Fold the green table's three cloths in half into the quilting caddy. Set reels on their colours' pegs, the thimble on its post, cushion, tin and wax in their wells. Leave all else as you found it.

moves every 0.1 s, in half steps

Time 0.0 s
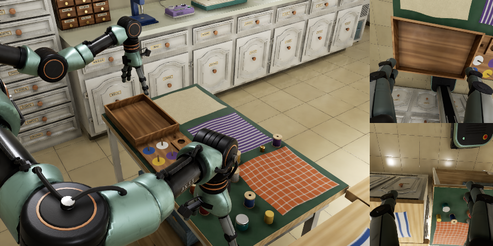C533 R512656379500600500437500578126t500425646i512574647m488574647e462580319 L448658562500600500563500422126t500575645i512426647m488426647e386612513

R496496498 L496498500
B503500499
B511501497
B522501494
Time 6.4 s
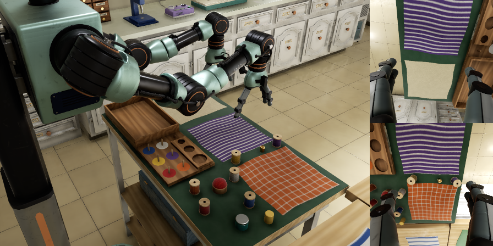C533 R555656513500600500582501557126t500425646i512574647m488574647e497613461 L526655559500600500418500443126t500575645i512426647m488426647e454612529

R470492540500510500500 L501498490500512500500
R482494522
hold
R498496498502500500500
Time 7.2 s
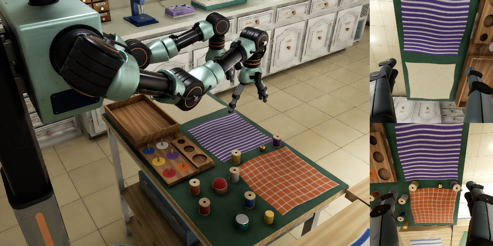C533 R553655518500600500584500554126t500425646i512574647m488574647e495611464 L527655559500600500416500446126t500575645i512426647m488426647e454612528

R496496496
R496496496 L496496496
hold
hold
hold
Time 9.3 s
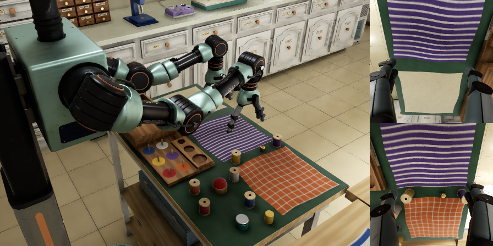C533 R552676517500600500584500554126t500425646i512574647m488574647e495632464 L526676558500600500416500447126t500575645i512426647m488426647e454633528

R498502498t500509500i500491500m500491500 L498502500t500491500i500509500m500509500
R498504498t500512500i500488500m500488500 L498506498t500488500i500512500m500512500
R498506496t500511500i500489500m500489500 L498506498t500489500i500511500m500511500
R498508496t500508499i500490499m500490499 L498508498t500492500i500511500m500511500
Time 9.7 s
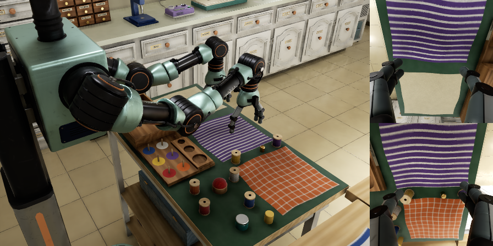C533 R552677517500600500584500554106t500438646i512561647m488561647e495633464 L527677558500600500416500446107t500563646i512439647m488439647e454633528

R498508496500502500500t500506500i500489500m500489500 L498508498t500493500i500511500m500511500
R496510498t500506500i500489500m500489500 L498510498500502498500t500494500i500511500m500511500
R496510498t500506500i500488500m500488500 L500510498t500494500i500511500m500511500
R496510496t500507500i500489500m500489500 L498510498t500494500i500511500m500511500
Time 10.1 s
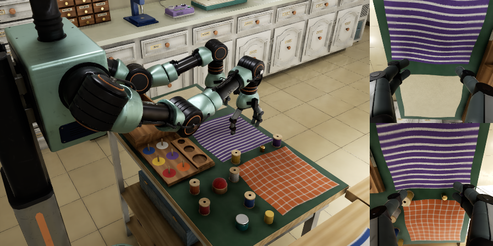C533 R552680517499600500585501553085t500445646i512547647m488547647e494633464 L527680558500600500415500447086t500555646i512452647m488452647e454634528

R498512496t500508500i500489500m500489500 L498510498500500500500t500493500i500511500m500511500
R498512496t500508500i500488500m500488500 L498512498t500492500i500511500m500511500
R498512496t500509500i500495500m500495500 L500512498t500491500i500510500m500510500
R498512496500502498500t500509500i500495500m500495500 L498512496t500491500i500505500m500505500
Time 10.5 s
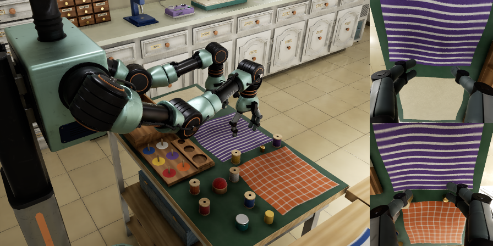C533 R552683517500600500585501553064t500455646i512537647m488537647e494635463 L527683558500600500415500447064t500545646i512464647m488464647e453634528

R498512496t500509500i500496500m500496500 L498512498500502500500t500491500i500504500m500504500
R496512498i500499500m500499500 L500512498t500490500
R496512498t500506499i500494499m500494499 L500512498t500496499i500506499m500506499
R496512496t500503500i500499500m500499500 L498512498t500498500i500501500m500501500
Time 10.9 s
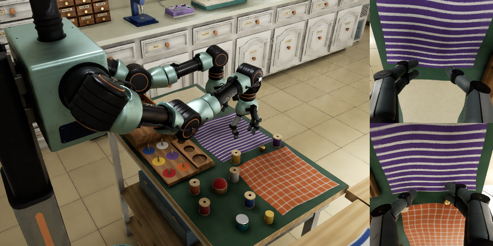C533 R552686517500600499585500552052t500463645i512532646m488532646e493636463 L527686558500600500415500448051t500536646i512469647m488469647e453634528

R498512496t500505499i500496499m500496499 L498512498t500498500
R498512496502502500500t500502500i500501500m500501500 L498512496i500498500m500498500
R498512498 L498512496
R498510498 L500510498
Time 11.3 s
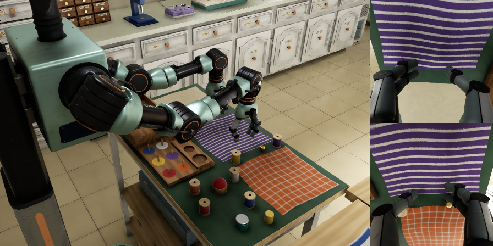C533 R552689516500600500586500551049t500466645i512532646m488532646e493637462 L527689558500600500415500448050t500535646i512467647m488467647e453635528

R498510496 L500510498500502500500
R498510496 L498510498
R496508496 L498508498
R496506496 L498506498
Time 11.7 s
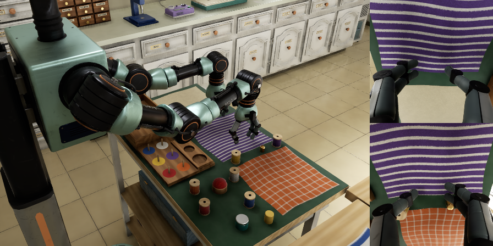C533 R551692516500600500586500551050t500466645i512533646m488533646e492637462 L528692558500600500414499449050t500535646i512467647m488467647e453634529

R498506498 L498506498
R498506498 L498504498
L498502498
hold
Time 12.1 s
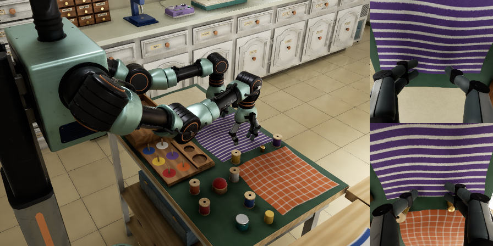C533 R551693516500600500586500551050t500466645i512533646m488533646e492638461 L528693558500600500414499449050t500535646i512467647m488467647e453634529

hold
hold
R498502498 L496502498
R498510498 L496508498
R498516498 L498514498
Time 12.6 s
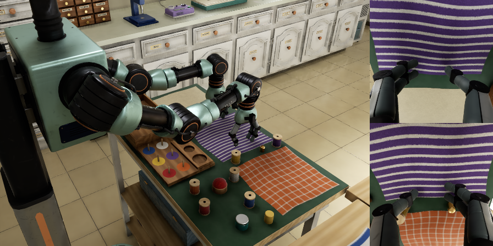C533 R551695516500600500586500551050t500466645i512533646m488533646e492638461 L528695558500600500414500449050t500535646i512467647m488467647e453635529

R498518498 L498516498
R498518498 L498516498
R498516498 L498516498
R498514498 L498512498
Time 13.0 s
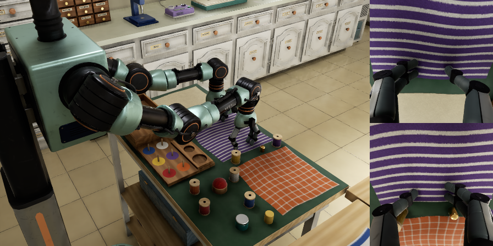C533 R551699516500600500586500551050t500466645i512533646m488533646e493638461 L528699558500600500414499449050t500535646i512467647m488467647e453634529

R498508498 L496508498
R498506498 L496506498
R498508498
R498506498
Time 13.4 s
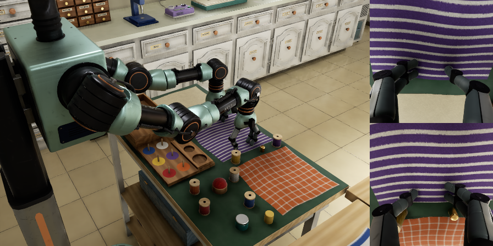C533 R551699516500600500586499551050t500466645i512532646m488532646e493637461 L528699558500600500414500449050t500534646i512467646m488467646e453634530

Ri500501501m500501501
L496508498
Ri500502501
Rm500502501 L496506498m500500501
Rt500501501 Lt500499500
hold
Lt500499499
R498506498t500501500i500502500m500503500 Lm500499501
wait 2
Rt500506500i500495500m500496500 Lt500496500i500505500m500505500
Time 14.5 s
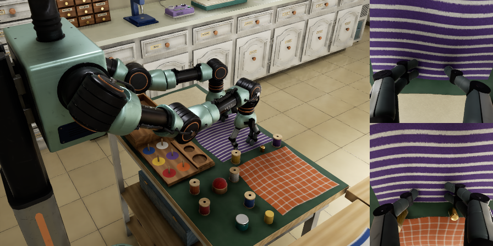C533 R551699516500600500586500551049t500466646i512533647m488533646e493637461 L528699558501600500414501449049t500533645i512467646m488468646e453634529

hold
Rm500495500 Lt500496501
Rt500501499i500495500m500495500 Lt500496500i500505500m500505500
R498504498i500495500m500495500 Lt500496500i500505500
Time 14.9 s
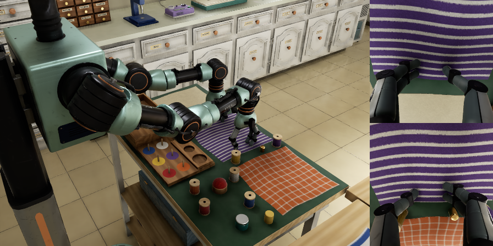C533 R551699516500600500586500551045t500466646i512529647m488529647e493637461 L528699558501600500414501449043t500530645i512472646m488468647e453634529

Ri500495500m500495500 Lt500495500i500505500m500501500
Ri500495500m500495500 Li500505500
Ri500495500m500495500 Lt500495500i500505500
R494506497i500494500m500495500 Lt500501500i500505500
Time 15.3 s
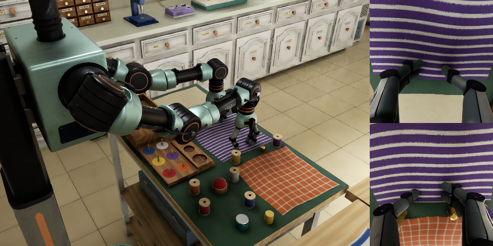C533 R552699516501600501586499551041t500467645i512527647m488525647e493637461 L528699558500600500414500449038t500528646i512478646m488468647e453634530

Rm500495500 Lt500501500i500505500m500501500
Ri500499499m500495500 L496506498i500505500m500501500
Rm500495500 Li500505500
Rm500495500 Li500505500
Rt500504500i500497500m500496499 Li500505500m500499500
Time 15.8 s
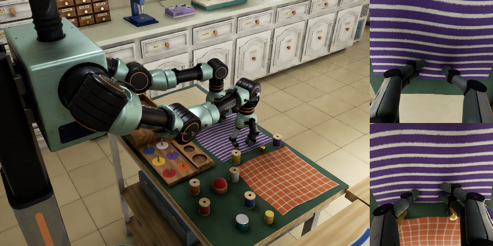C533 R552699516501600501586498551039t500467645i512525646m488521647e493638461 L528699558500600500414500449036t500529646i512482647m488469646e453634530

Rt500514497i500490497m500489496 Lt500499500i500501500m500500501
Rt500504500i500496500m500499499 Lt500489497i500508497m500507499
Rt500503501i500497501 Lt500480493i500514494m500515496
Rt500502502i500499502 Lt500475490i500519492m500521494
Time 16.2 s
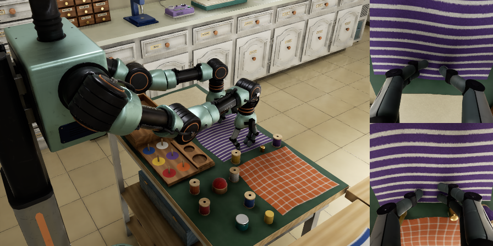C533 R552699516501600500586499551026t500475644i512519646m488518645e493638461 L528699558501600500414500449022t500520643i512489645m488471646e453634530

R496504496i500497501 Lt500482493i500515494m500520495
R498498498500500500500t500504501i500496501m500502501 L498498498500500500500t500508506i500494505m500497503
Rt500505500i500495500 Lt500509508i500494506m500496505
Rt500506500i500494500 Lt500507506i500496505m500497504
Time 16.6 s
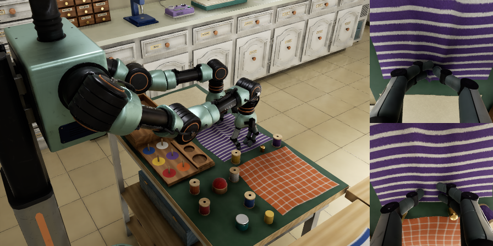C533 R552699516501600500586499551024t500478646i512517647m488520646e493638461 L528699558500600500414500449007t500513643i512494645m488484645e453634529

Rt500507499i500494499 Lt500500502i500501502m500501502
Rt500507499i500494500 Lt500498501i500503501m500503501
Rt500507499i500495500 Lt500497501i500504501m500504501
Rt500506500i500495500 Lt500496500i500505500m500504500
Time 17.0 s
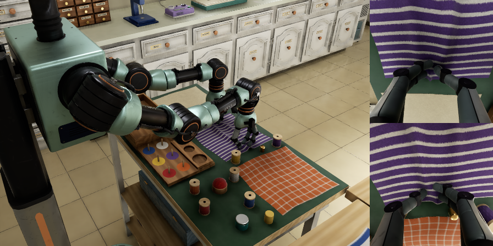C533 R552699516501600500586499551014t500484646i512510647m488521647e493637461 L528699558500600500414500449005t500513646i512496647m488485647e453634530

Rt500505500i500494500 L496504498t500495500m500506500
Rt500506500i500494500 Lt500495500m500506500
Rt500501499i500493499 Lt500495500i500502499m500505500
Rt500506497i500494497m500497499 Lt500495500m500506500
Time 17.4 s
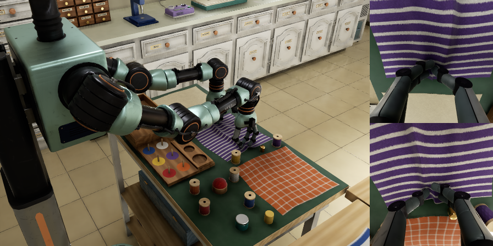C533 R552699516501600501586499551008t500488646i512507648m488521647e493637461 L528699558501600500414501449000t500508646i512498647m488489647e453634530

Rt500514494i500488495m500489497 Lt500494499m500502499
Rt500521489i500483491m500482494 Lt500494497i500505498m500506497
Rt500520489i500483491m500483494 Lt500485492i500513494m500513494
Rt500515491m500487495 Lt500478487i500520490m500520491
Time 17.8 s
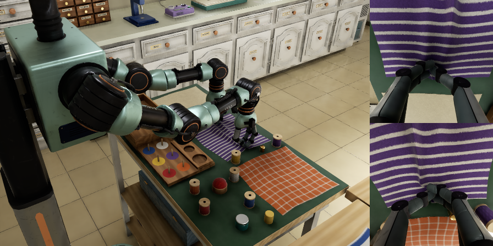C533 R552699516501600500586499551000t500500640i512499644m488508643e493638461 L528699558500600500414500449000t500505645i512499647m488490647e453634530

Rt500513493i500486493 Lt500477485i500520489m500521490
Lt500478486
Ri500486493m500494498 Li500517490m500520491
Rt500513492m500493497
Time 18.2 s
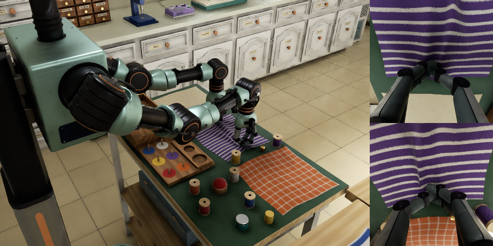C533 R552699516501600500586499551000t500501641i512498644m488505642e493638461 L528699558500600500414500449000t500503644i512502646m488492646e453634530

Ri500485492
R498502498
hold
Rt500514492
L494504499
R500502498
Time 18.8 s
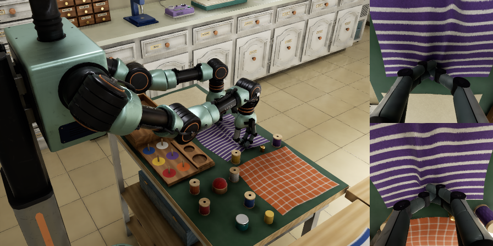C533 R552699516501600501586499551000t500501641i512498644m488505642e493638461 L528699558500600500414500449000t500503644i512502646m488492646e453634530

Ri500485492m500493497
R498502498t500514491
hold
hold
Ri500485492
R498504496
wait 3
R498494496 L494496497
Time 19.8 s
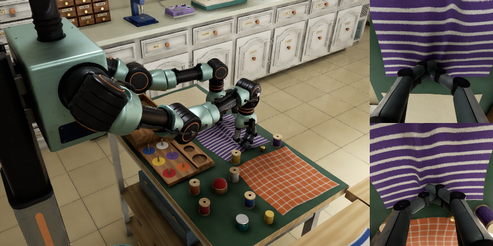C533 R552699516501600501586499551000t500501641i512497644m488505642e493637461 L528699558500600500414500449000t500503644i512502646m488492646e453634530

R498486496 L494488497
R498480498t500514491 L496482498
R498478500m500492497 L498478498
R498476498 L498478498
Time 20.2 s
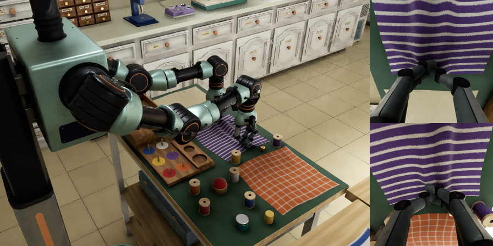C533 R552696516501600500586499551000t500502641i512496644m488504642e493638461 L528696558500600500414500449000t500503644i512502646m488492646e453635529

R498476498 L496480498
R498478498t500514491 L498478498
R498478498 L498480498
R498478500 L498478500
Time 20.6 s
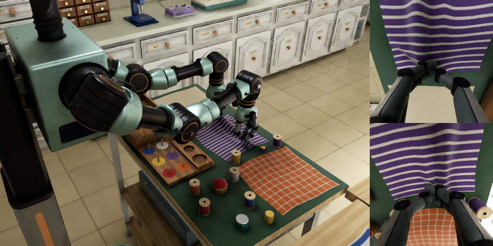C533 R552691516501600500586499551000t500503641i512496644m488504643e492638462 L528692558500600500414500449000t500503644i512502646m488492646e453634529

R498478498i500490493 L496478498
R498478498 L496478498
R498480498 L498480498
R498488498t500509495i500494496m500496498 L498488498
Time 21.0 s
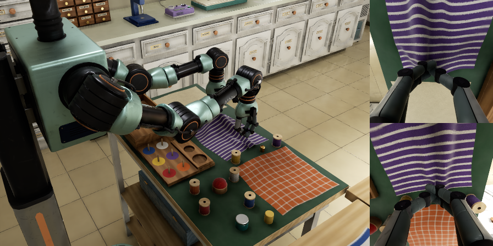C533 R552687516501600500586499551000t500503641i512497644m488504643e492637462 L528688558500600500414500449000t500503644i512502646m488492646e453634528

Rt500502499i500499499m500502501
Rt500496502i500503502m500507503
Rt500494502i500505502m500508503
Rt500494502
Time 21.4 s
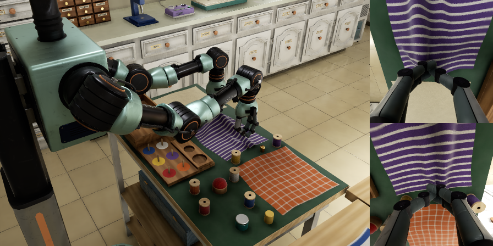C533 R552687516501600500586499551000t500501642i512499645m488510645e493637462 L528688558500600500414500449000t500503644i512502646m488492646e453634528

Rt500494502i500505502
hold
Rt500494501
Ri500506502
Rm500499500
Rt500494502i500507503
hold
Rt500494502i500508503
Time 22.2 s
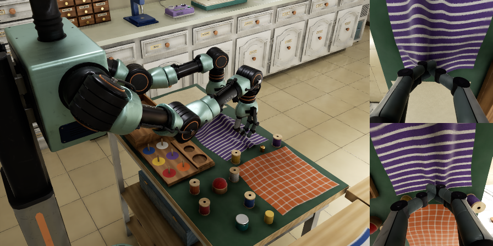C533 R552687516501600500586499551000t500499640i512498644m488512646e493637462 L528688558500600500414500449000t500503644i512502646m488492646e453634528

Rt500483503i500519504m500501501
Rt500474503i500523504m500509501
Rt500471503i500536504m500517500
R496498500t500471501i500532501m500523500
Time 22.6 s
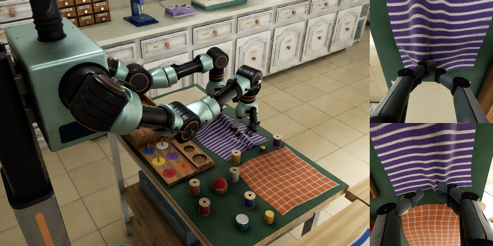C533 R552687516501600500586499551034t500473643i512525648m488523647e493637462 L528688558500600500414500449000t500503644i512502646m488492646e453634528

R496498500500498500500t500476501i500526500m500524500
Rt500484501
Rt500493501i500507499m500509500
R496498500i500502499
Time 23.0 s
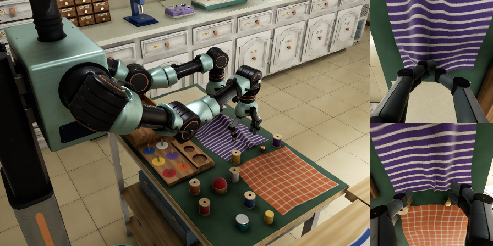C533 R551687516501600500585499552073t500454645i512545648m488542647e492637462 L528688558500600500414500449000t500503644i512502646m488492646e453634528

Rt500501500i500500499
hold
R498500498500498500500
Rt500501501i500499500
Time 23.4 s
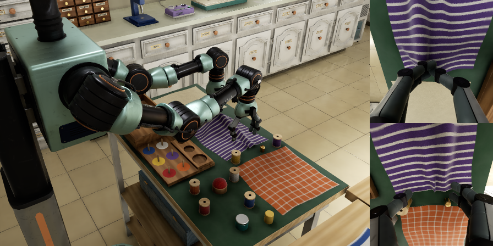C533 R551688517500600500585500553072t500454645i512544647m488543647e492637462 L528688558500600500414500449000t500503644i512502646m488492646e453634528

R496500498
R496502500t500501501
Ri500499499
R496502500
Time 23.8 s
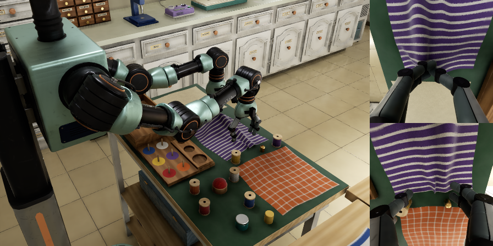C533 R551688517500600500585499553070t500455646i512543647m488543647e492637462 L528688558500600500414500449000t500503644i512502646m488492646e453634528

R496502500
R496504498500498500500
R498504498
R498506498
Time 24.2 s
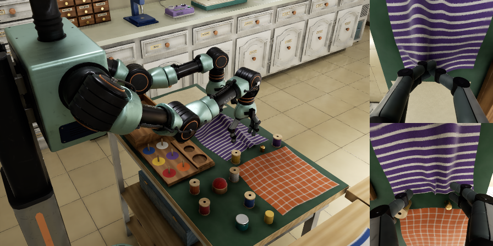C533 R551690517500600500584500554070t500456646i512543646m488543647e492637462 L528688558500600500414500449000t500503644i512502646m488492646e453634528

R498506500
R496508500
R496508498
R496510498500498500500
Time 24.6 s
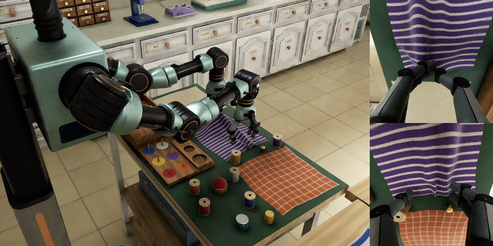C533 R551692517500600500584500554070t500456646i512543646m488543647e492637462 L528688558500600500414500449000t500503644i512502646m488492646e453634528

R498510498
R498512500
R498512500
R498506498
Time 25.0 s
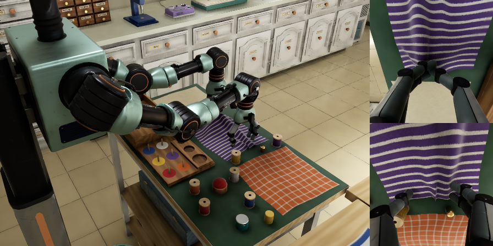C533 R551695518500600500584500554070t500456646i512543646m488543647e492637462 L528688558500600500414500449000t500503644i512502646m488492646e453634528

hold
hold
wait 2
R498500498
R498508498
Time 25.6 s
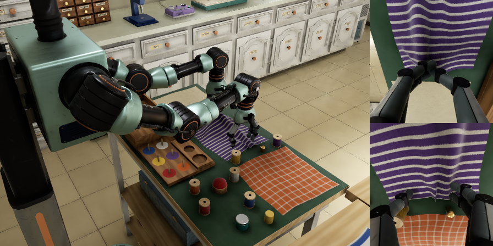C533 R551695518500600500584500554070t500456646i512543646m488543647e492637462 L528688558500600500414500449000t500503644i512502646m488492646e453634528

R498516498
R498518498
R498518498
R498512498
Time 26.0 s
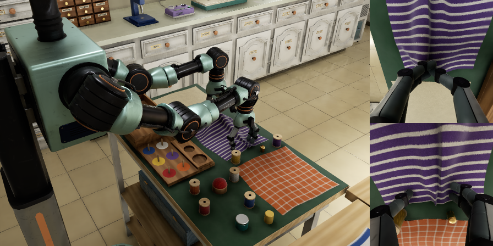C533 R551699518501600500584499554070t500456646i512543646m488542646e493637462 L528688558500600500414500449000t500503644i512502646m488492646e453634528

R496510496
hold
hold
R496508496m500501500
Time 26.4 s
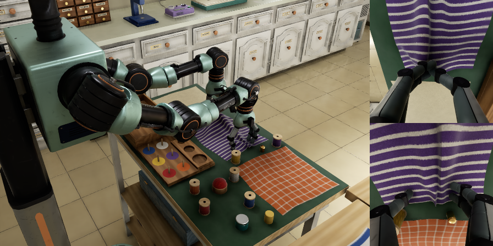C533 R551699518501600500584499554070t500456646i512543646m488542646e493636462 L528687558500600500414500449000t500503644i512502646m488492646e453634528

hold
R496506496t500501500
Rm500502501
hold
Ri500500501
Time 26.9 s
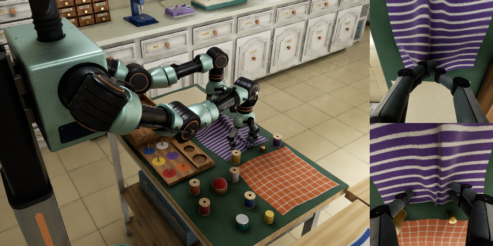C533 R551699518501600500584499554070t500456645i512543646m488543646e493637462 L528687558500600500414500449000t500503644i512502646m488492646e453634528

R498508496
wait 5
R496508496i500500499m500503501
hold
hold
Rm500503500
Ri500500501
hold
hold
hold
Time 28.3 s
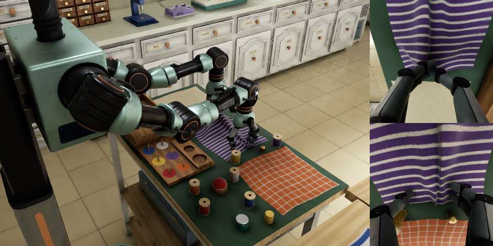C533 R551699518501600500584499554069t500456645i512543647m488543646e493637462 L528687558500600500414500449000t500503644i512502646m488492646e453634528

hold
hold
hold
Rm500503501
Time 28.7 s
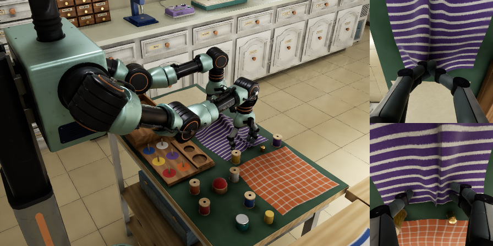C533 R551699518501600501584499554069t500456645i512543647m488543646e493637462 L528687558500600500414500449000t500503644i512502646m488492646e453634528

Ri500501500
hold
Rm500504500
hold
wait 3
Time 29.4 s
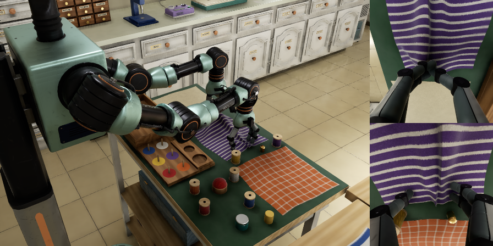C533 R551699518501600500584499554070t500456645i512543646m488543646e493637462 L528687558500600500414500449000t500503644i512502646m488492646e453634528

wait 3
Rt500500501
Rm500503501
hold
Rt500499500
hold
hold
Rm500504501
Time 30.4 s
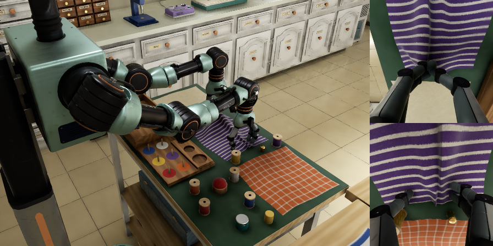C533 R551699518501600500584499554070t500456646i512543647m488543647e493637462 L528687558500600500414500449000t500503644i512502646m488492646e453634528

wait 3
Rm500504500
Rt500505500i500495500m500497500
Rm500496500
Ri500495500m500495500
Ri500495500
Rt500501500m500495500
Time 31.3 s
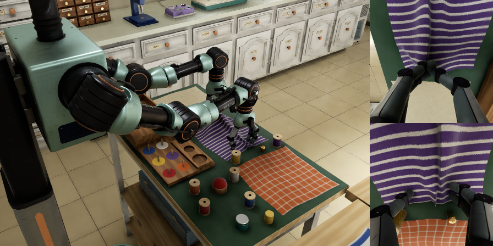C533 R551699518501600500584499554068t500456646i512541647m488542647e493637462 L528687558500600500414500449000t500503644i512502646m488492646e453634528

Ri500495500
R496508496t500501500m500499500
Rt500501500i500495500
Rt500501500
Rt500503500i500498500m500498500
